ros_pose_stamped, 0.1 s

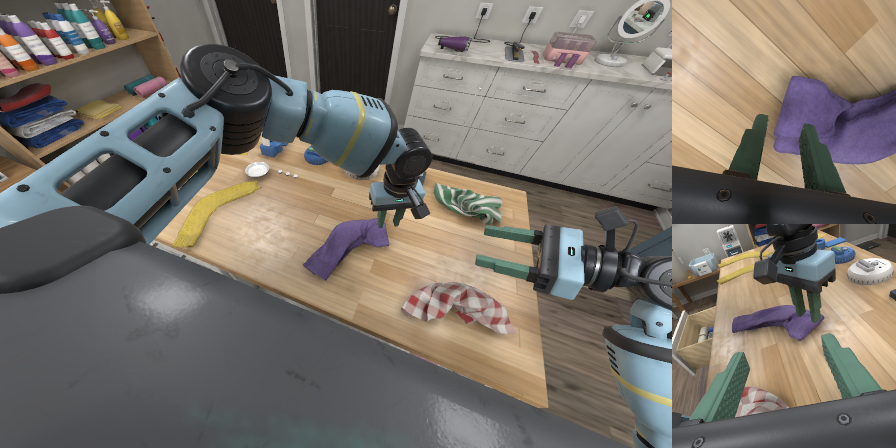R 464 -142 1017, 17 92 -34, 98 -18 -2, 68. L 542 45 909, 1 0 -100, -48 88 0, 31. Base. Head 22 52. Camera 139 28 1385, 57 23 -79, 38 -93 0
right_pose: {position: {x: 0.4637, y: -0.1425, z: 1.0168}, orientation: {x: -0.633, y: -0.520, z: -0.436, w: 0.372}}
right_gripper: {position: 0.0683}
left_pose: {position: {x: 0.5418, y: 0.0454, z: 0.9086}, orientation: {x: -0.249, y: 0.969, z: -0.001, w: 0.005}}
left_gripper: {position: 0.0305}
base: {forward: 0.0000, left: 0.0000, turn_left: 0.000}
head: {pan: 0.384, tilt: 0.907}

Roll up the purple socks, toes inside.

left_pose: {position: {x: 0.5434, y: 0.0493, z: 0.8996}, orientation: {x: -0.249, y: 0.968, z: -0.001, w: 0.005}}
base: {forward: 0.0000, left: -0.0001, turn_left: 0.000}
